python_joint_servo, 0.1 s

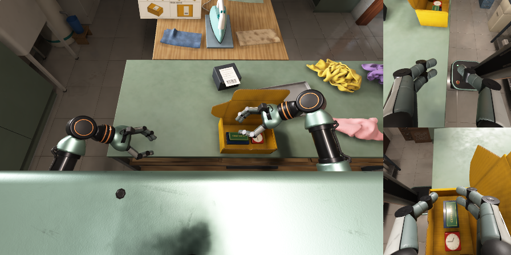R joints -5 29 108 74 -91 14, 390 -189 1025, 0 71 -71, 100 -1 0, 35, tips 0 -27 146, 12 25 146, -12 26 146. L joints -20 27 120 69 -85 15, 316 163 1005, 1 -71 -70, -100 -2 0, 40, tips 0 29 146, 12 -28 147, -12 -28 147. Torso joints 889. Base. Head 0 66. Camera 112 8 1627, 41 0 -91, 0 -100 0
right.servo_j([-0.092, 0.511, 1.892, 1.293, -1.589, 0.246])
right.gripper.move(0.035)
right.move_thumb(0.000, -0.027, 0.146)
right.move_index(0.012, 0.025, 0.146)
right.move_middle(-0.012, 0.026, 0.146)
left.servo_j([-0.351, 0.477, 2.093, 1.212, -1.480, 0.263])
left.gripper.move(0.040)
left.move_thumb(0.000, 0.029, 0.146)
left.move_index(0.012, -0.028, 0.147)
left.move_middle(-0.012, -0.028, 0.147)
torso.move(0.889)
base.move(0.000, 0.000, 0.000)
head.move(0.002, 1.150)

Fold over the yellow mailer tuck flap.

right.servo_j([-0.097, 0.531, 1.883, 1.316, -1.576, 0.235])
right.move_thumb(0.000, -0.027, 0.145)
right.move_middle(-0.012, 0.025, 0.146)
left.servo_j([-0.349, 0.451, 2.104, 1.185, -1.498, 0.270])
left.move_thumb(0.000, 0.030, 0.145)
left.move_middle(-0.012, -0.028, 0.146)
base.move(-0.003, -0.033, 0.000)
head.move(0.004, 1.150)
